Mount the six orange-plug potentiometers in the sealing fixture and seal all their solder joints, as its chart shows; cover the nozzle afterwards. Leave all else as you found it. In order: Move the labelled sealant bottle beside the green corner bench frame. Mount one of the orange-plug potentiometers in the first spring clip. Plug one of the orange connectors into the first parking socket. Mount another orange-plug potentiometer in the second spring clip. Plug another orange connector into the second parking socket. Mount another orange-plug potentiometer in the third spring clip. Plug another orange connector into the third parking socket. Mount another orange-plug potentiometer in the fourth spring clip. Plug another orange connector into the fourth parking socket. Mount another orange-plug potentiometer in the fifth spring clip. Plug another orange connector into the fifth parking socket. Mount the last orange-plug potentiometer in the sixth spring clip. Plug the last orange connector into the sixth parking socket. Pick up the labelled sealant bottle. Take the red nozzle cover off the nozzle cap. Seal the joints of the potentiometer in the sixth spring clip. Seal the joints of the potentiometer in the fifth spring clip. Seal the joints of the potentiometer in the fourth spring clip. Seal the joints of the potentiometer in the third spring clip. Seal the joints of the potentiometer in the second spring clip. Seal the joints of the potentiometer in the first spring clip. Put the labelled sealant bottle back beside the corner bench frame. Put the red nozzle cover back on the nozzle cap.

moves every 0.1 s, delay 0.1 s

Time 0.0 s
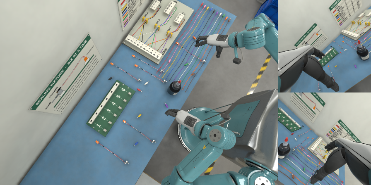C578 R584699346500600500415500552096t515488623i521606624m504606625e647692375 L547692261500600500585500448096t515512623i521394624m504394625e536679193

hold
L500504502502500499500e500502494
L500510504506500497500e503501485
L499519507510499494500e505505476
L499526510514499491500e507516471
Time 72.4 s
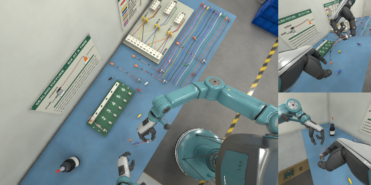C578 R515724237528569434404514475009t516530624i515563625m506544563e591708300 L492738213531594517549500413014t515473624i515433626m506457574e549700150

R509485492484493502500
R508486493486494502500 L500502500
R507489494488495501500
R505492496492496500500 L500501500
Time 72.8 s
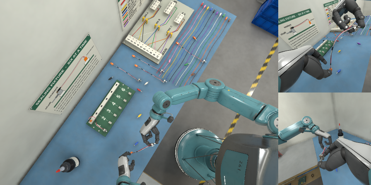C578 R519717233533555423407505464009t516529624i516562625m506544564e592712298 L492739213531594517549500413014t515473624i515433626m506457574e549700150

R503495497495497500500
R502498499497499500500
hold
R501500500
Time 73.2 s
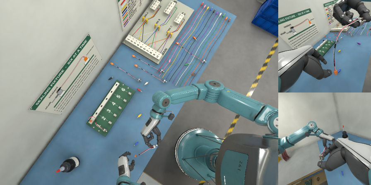C578 R521715232535549420408502461009t516529624i516562625m506544564e593713298 L492739213531594517549500413014t515473624i515433626m506457574e549700150

hold
hold
hold
hold
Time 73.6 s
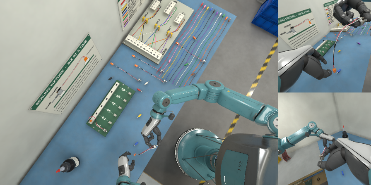C578 R521715232535549420408502461009t516529624i516562625m506544564e593714298 L492739213531594517549500413014t515473624i515433626m506457574e549700150

hold
hold
hold
hold
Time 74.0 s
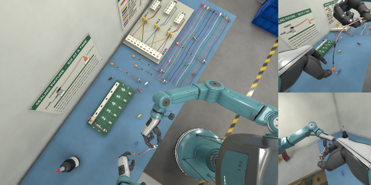C578 R521715232535549420408502461009t516529624i516562625m506544564e593713298 L492739213531594517549500413014t515473624i515433626m506457574e549700150

hold
hold
hold
hold
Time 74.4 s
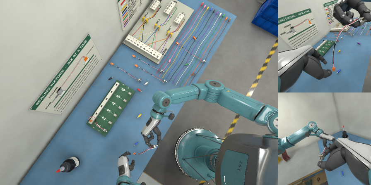C578 R521715232535549420408502461009t516529624i516562625m506544564e593713298 L492739213531594517549500413014t515473624i515433626m506457574e549700150

L503508502499499500500
L506517505499498499500
L509523505499497499500
L510523504499498499500
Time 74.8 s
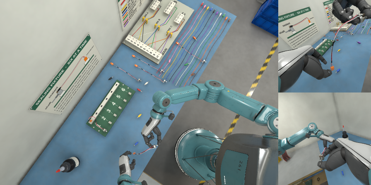C578 R521715232535549420408502461009t516529624i516562625m506544564e593713298 L493742214531594517550499413014t515473624i515433626m506457574e550703150

L509517499
L507509496
L504503495
L503501496
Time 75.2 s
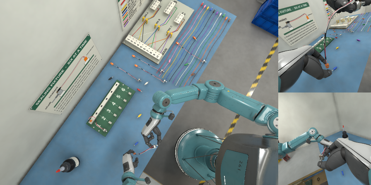C578 R521715232535549420408502461009t516529624i516562625m506544564e593713298 L496749214531594516551498414014t515473624i515433626m506457574e552709147

hold
hold
hold
hold
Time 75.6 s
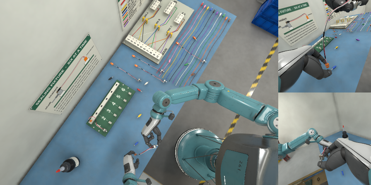C578 R521715232535549420408502461009t516529624i516562625m506544564e593713298 L497750213531593517552498414014t515473624i515433626m506457574e553710146

hold
L500501502501500498500t500494500i501506500
L500501504501500496500
L499501504t500495500i501506500
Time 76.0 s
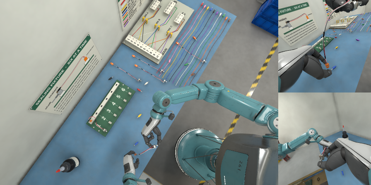C578 R521715232535549420408502461009t516529624i516562625m506544564e593713298 L497750213532593517551498414012t515472624i515434626m506457574e553710147

L498500503t500496500i500506500
L498500503t500496500i500506500
L498500503t500496500i501506500
Lt500496500i501507500
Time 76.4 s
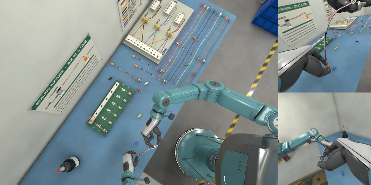C578 R521715232535549420408502461009t516529624i516562625m506544564e593713298 L497750215535592517551497414000t515465624i516443626m506457574e552707150

Lt500499500i501504500
Lt500495498i500506497m500500499
Lt501491497i501509496m500500497
Li501507497
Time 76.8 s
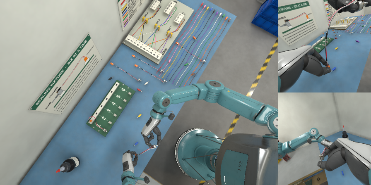C578 R521715232535549420408502461009t516529624i516562625m506544564e593713298 L496750215535592517551497414000t515465625i516446626m506457573e552707150

Lt501491497i501508497m500500497
Lm500500497
Lm500500497
hold
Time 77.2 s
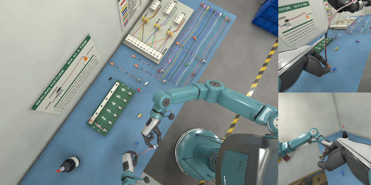C578 R521715232535549420408502461009t516529624i516562625m506544564e593713298 L496750215535592517551497414000t515464624i516446626m506456569e552707150

Lt501492498m500500497 B503499498
Rt500507498i501494499 B512497492
B525495483
Lm500500497 B537492474
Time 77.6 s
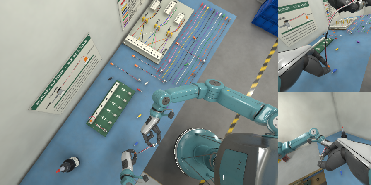C578 R518715237533549419407502463009t516530624i516563626m506544564e590713301 L493749221535592517549497413000t515464624i516446625m507456566e546707154

B547489467
B554487462
R499500501 Lm500499498 B559486459
B560485457
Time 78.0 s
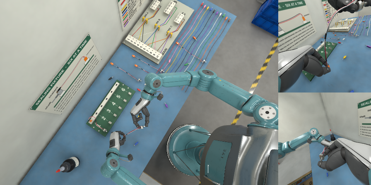C578 R504715258525549417404502472008t516530624i516563626m506544564e584714312 L477750244536592513541497409000t515464624i516446625m507456564e528707170

B559485458
B555487461
B549489465
B540491471
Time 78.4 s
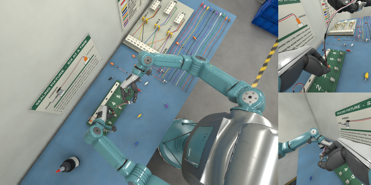C578 R488715290514549414401502486008t516530624i516563626m506544564e574713335 L460750280538592508528497404000t515464624i516446625m507455562e497707203

B529493479
B516496488
hold
hold
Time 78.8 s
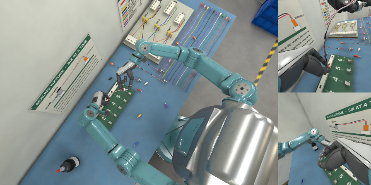C578 R484715301510549413401502490008t516530624i516563626m506544564e572713341 L456750291538592506524497403000t515464624i516446625m507455562e490707213

hold
hold
hold
hold
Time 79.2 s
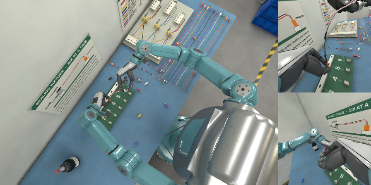C578 R484715300510549413401502490008t516530624i516563626m506544564e572713341 L456750291538592506524497403000t515464624i516446625m507455562e490707212

hold
R496507494500503500500 L497500495500496500500t502489497i501509497
R491515487500507500500 L493501489501492499500t503484495i503514495m500500501
R486525478500511500500 L488502482502488499500i503515494
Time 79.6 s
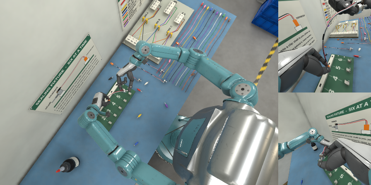C578 R483717298508549413400503493008t516530624i516563626m506544564e573714341 L455750290538592508527497404000t515463624i516445626m507455562e490708211

R482530472500513501500 L485502477503484499500
R481534470500514501500i500492497 L485502475503482498500i501516494
R481534470500515501500t501508498i501490497 L485502474503482498500t501485495i501517494m500500499
R480535470500516500500t501510498i501489497m500501499 L485501475503483498500
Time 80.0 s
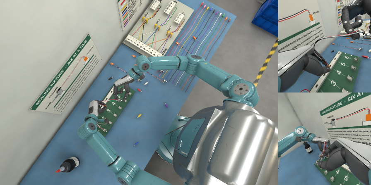C578 R474732285489549414401502514008t516530624i515562625m506544564e574724334 L449751279536591522551500414000t516463624i516446626m507455563e490718195

R480535469500516500500t501512497i502488497 L485501475502483498500
R480534469500516501500t501513496i502487496 L484502475502482498500
R480535469500515501500t501514496i502485495 L485502475502482498500t502484494i503517493
R480535469500515501500 L485502476503482499500
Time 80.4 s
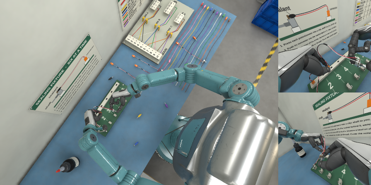C578 R465746273470548418406501535008t516530624i515562626m506545563e573733322 L442751269531589534572501430000t515463624i516446626m507455562e492724184

R480536470500516500500 L487503476503483499500
R482539473500515500500 L494506475502484499500
R485542477501512500500e496513452 L504510475502487499500
R491539486501508500500e496505473 L517515480501492499500
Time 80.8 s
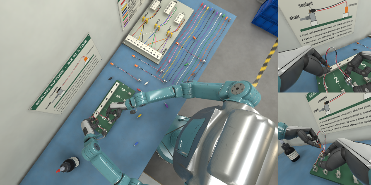C578 R458762261454548425415501552008t516530624i515562626m506545563e571740301 L440753259524587543586502449000t515464624i516446626m507455562e497729174

R497533495e496499492 L525517486
R500524500t501512496i502488496e496497501 L523514492
R500514501t500507498i501492498e497498502 L516509495
R499507501t500506498i501494498e498499501 L507504497
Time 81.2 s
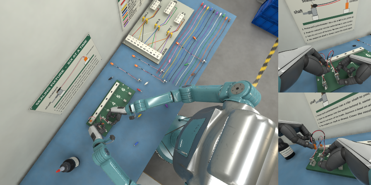C578 R457772260452548427417500555009t516530624i515562625m506545563e570740300 L448759255523587544587502451000t515464624i516446626m507455562e504734167

Re499500500
R500500501m500500501 L500500500
hold
hold
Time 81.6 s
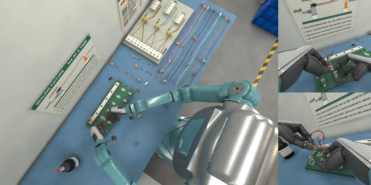C578 R457773260452548427417501555009t516530624i515563625m506545563e569740300 L449759254523587544587502451000t515464624i516446626m507455562e504734166

hold
R502500498502502500500 L503502502500499501500
R504499498503505500500 L507504503501498501500
R504499498503505500500 L511506505501498501500
Re503502497 L511506505
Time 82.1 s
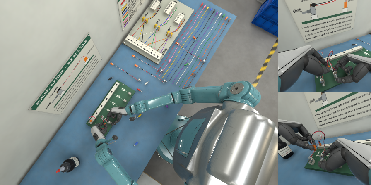C578 R458773260449550430419499559009t516530624i515563625m506545563e573743295 L451760255521587545588503452000t515464624i516446626m507455562e507736166

L507505504
hold
hold
hold
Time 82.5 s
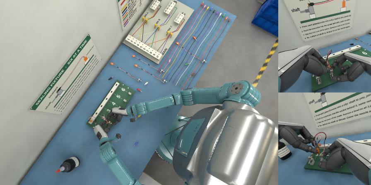C578 R458773260448551431420498560009t516530624i515563625m506545563e572742296 L453762257521587545588504453000t515464624i516446626m507455562e508737166

hold
R501501500 L502501502
L504503503
R502502500e500499505 L505504504
R502502499 L503504503
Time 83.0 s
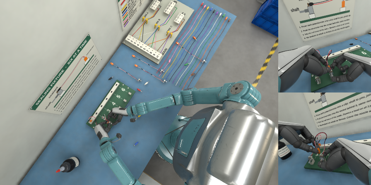C578 R458773259448551431420498560009t516530624i515563625m506545563e572742296 L454763257521587545588504453000t515464624i516446626m507455562e508737167

L502504501
R501502498 L501504500
R501503499t501507499i501490498e498498505 L500504500
Rt501508498i501489497 L500504500
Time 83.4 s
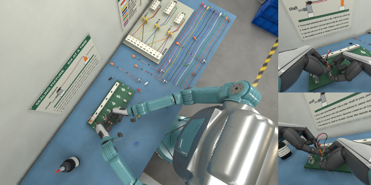C578 R458774259448551431420498560008t516531623i515564626m506545564e572742298 L455764258521587545588503453000t515464624i516446626m507455562e509738167

Rt501508498i502486496m500500499 L500503500
Rt501510497i503485495
Rt501511497i503483495
Rt501512497
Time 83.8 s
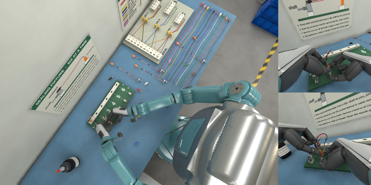C578 R458774259448551431420498560008t516532624i516564626m506545563e572742298 L455765258521587545588504453000t515464624i516447626m507455562e509738167

hold
hold
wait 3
L501500500
L501500501
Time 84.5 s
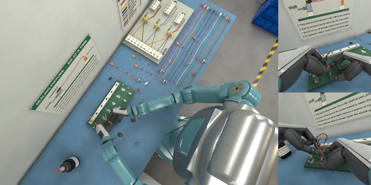C578 R459774259448551431420498560007t516532624i516564626m506545563e572742298 L455765258521587545588504453000t515464624i516447626m507455562e509738167

hold
hold
hold
Rt501506499i501491498 L501502500
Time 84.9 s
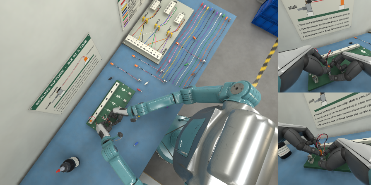C578 R459774259448551431420498560007t516532624i516564626m506545563e572742298 L455765258521587545588503453000t515464624i516447626m507455562e509738167

Rt500499500i500499500 L501503500
Ri500501500 L501504500
R500500499t500498500i500501500 L500505500
Rt500498500i500501500 L500505500
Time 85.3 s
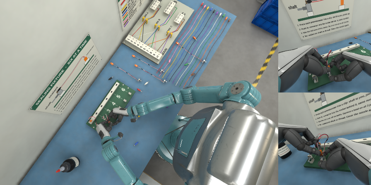C578 R459774259448551431420499559010t516531624i515566626m506545563e572742298 L455766258521587545588504453000t515464624i516447626m507455562e510738167

Rt500497500i500502499 L500504500
Rt500496500i500504499m500498503
Rt500496500i500503499m500499503 L501504500
Rm500499509
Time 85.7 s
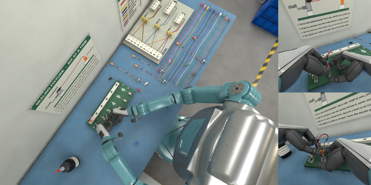C578 R459774259448551431420499559014t516527624i515569625m506544564e572742298 L455766258521587545588504453000t515464624i516447626m507455562e510738167

Rm500499507
Rm500500503
Rt499498501i500502500m500500502 L500499499
Rm500500502 L498492498
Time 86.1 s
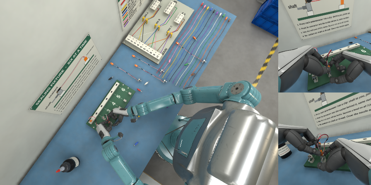C578 R459774259448551431420499560017t515525624i515570625m506543571e572742298 L455766258521587545588504453000t515464624i516447626m507455562e510738167

Rt500499500 L489485496
R500499501i500501500m500500502 L477480493
R501499503m500501502 L468484496
R503498505 L465491507
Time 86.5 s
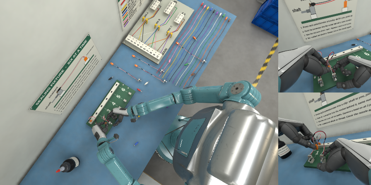C578 R459774259448551431420499560018t515524624i515571625m506543573e572742298 L449760256521587545588504453000t515464624i516447626m507455562e506736167

R505496508i500499500 L468500519
R508493510 L474508526
R508490509 L480514529
R506487507i500499500 L484518529
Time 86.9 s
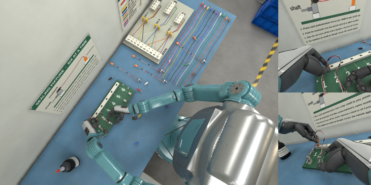C578 R461772263448551431420498560018t515524624i515571625m506544574e574742302 L436761264521587545588503452000t515464624i516447626m507455562e499731178

R504487505 L489519522
R502489502 L496517512
R500493501 L500512504
R500496500
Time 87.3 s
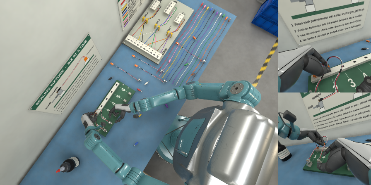C578 R462766265448551431420499560018t515524624i515570625m506544574e576742305 L432769271521587545588503453000t515464624i516447626m507455562e497728189

hold
hold
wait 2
L500502501502501499500
L500503501504502499500
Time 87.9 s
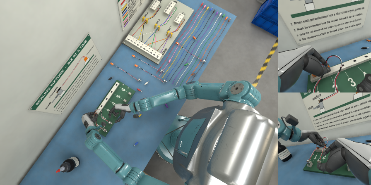C578 R462766265448551431420498559018t515524624i515570625m506544574e576742305 L432769271521587545588504453000t515464624i516447626m507455562e497728189

L500503501
L501503501
L501503501501500500500
L500504500
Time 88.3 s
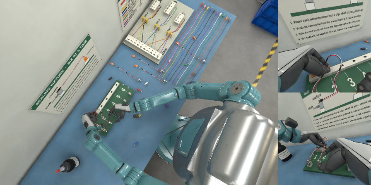C578 R462766265448551431420498559018t515524624i515570625m506544574e576742305 L433770272522585548587505451000t515464624i516447626m507455562e498729189

hold
L500503500
L500503500
L500503500
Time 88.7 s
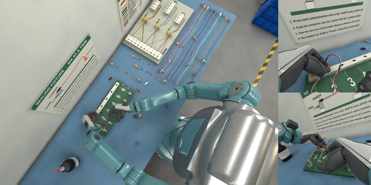C578 R462766265448551431420498559018t515524624i515570625m506544574e576742305 L433771272522585549587505451000t515464624i516447626m507455562e498729190

hold
hold
L501504500t502478492i504522490
Lt502477491i504523489
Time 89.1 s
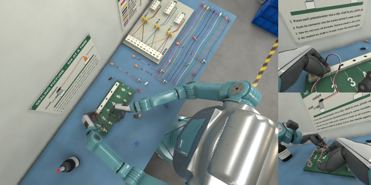C578 R463766264448551431420498559018t515524624i515570625m506544574e576742305 L432771272522585549587505451000t515464624i517447626m507455562e498729190

L501505500t502476491
hold
L501506500
L501507500
L501508500
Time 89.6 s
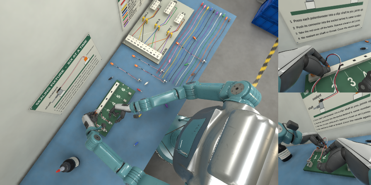C578 R463766264448551431420498559018t515524624i515570625m506544574e576742305 L432772272522584549587506451000t515463624i517447626m507455562e498729190

L501509500
hold
hold
hold
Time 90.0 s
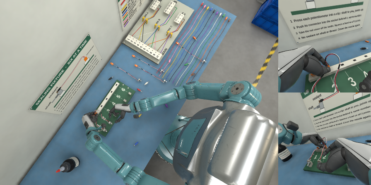C578 R463766264448551431420498559018t515524624i515570625m506544574e576742305 L432772272522584549587506451000t515464625i517447626m507455562e498729190

hold
L501509501
L501510501
L502510501
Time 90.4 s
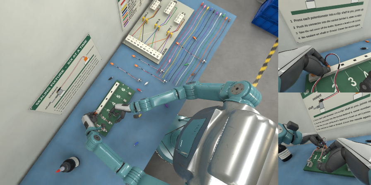C578 R463766264448551431420498559018t515524624i515570625m506544574e576742305 L432772272522584549587506452000t516464625i517447626m507455562e498729190

hold
hold
L501505501
L500500500500500500500
